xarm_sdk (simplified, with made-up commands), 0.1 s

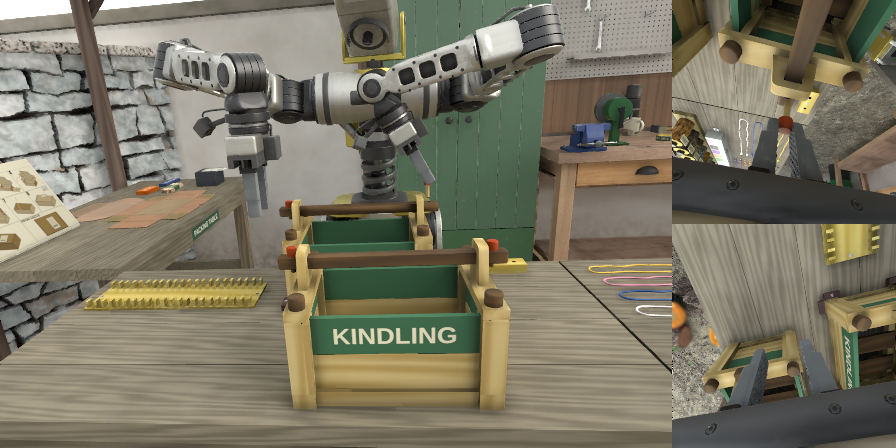R 490 -200 256, 0 0 -100, -100 1 0, 37. L 288 100 250, 0 48 -88, -100 1 0, 14. Base. Camera 1173 2 433, -95 -10 -30, -9 99 -7
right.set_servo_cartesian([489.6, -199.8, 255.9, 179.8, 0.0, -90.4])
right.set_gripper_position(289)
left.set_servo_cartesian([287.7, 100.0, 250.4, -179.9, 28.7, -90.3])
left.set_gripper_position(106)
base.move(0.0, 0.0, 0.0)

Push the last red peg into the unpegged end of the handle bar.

right.set_servo_cartesian([489.7, -199.9, 255.9, 179.8, 0.0, -90.4])
left.set_servo_cartesian([288.6, 100.4, 246.4, -179.9, 28.7, -90.2])
left.set_gripper_position(0)
base.move(-0.2, 0.0, 0.0)
